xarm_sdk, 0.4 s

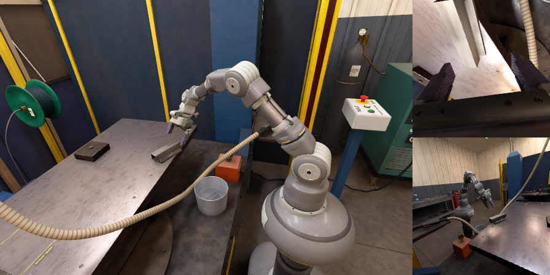R 631 -195 433, 40 16 -90, -86 40 -31, 94. Camera 179 644 983, 28 -81 -52, -95 -29 -6
arm.set_servo_cartesian([630.6, -195.3, 432.7, -161.3, 17.3, -109.3])
arm.set_gripper_position(846)

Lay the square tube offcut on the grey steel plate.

arm.set_servo_cartesian([571.1, -169.7, 465.9, -149.4, 6.2, -110.8])
arm.set_gripper_position(850)
